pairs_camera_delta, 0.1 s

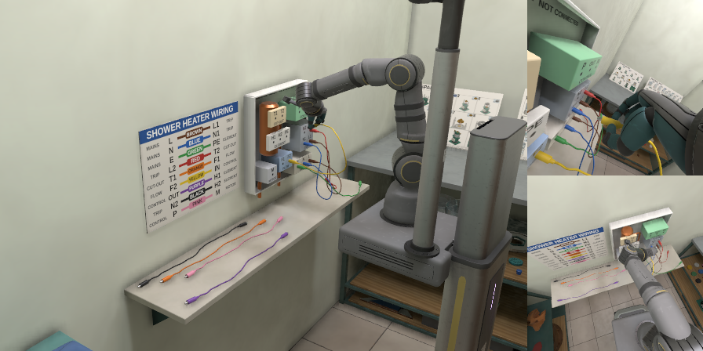R 174 -163 1813, -9 73 68, 67 -46 58, 2, tips 15 28 90, 16 47 92, 6 38 52. Base. Camera 835, 1 -93 -37

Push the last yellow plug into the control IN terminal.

position x=+24 y=-43 z=+51 rotation rx=-0.6 ry=-3.0 rz=+6.3 grip=-2 thumb thumb_x=+1 thumb_y=+9 thumb_z=-5 index index_x=+1 index_y=-9 index_z=-6 middle middle_x=+0 middle_y=+0 middle_z=+0 | base forward=+0 left=+0 turn_left=+0.0
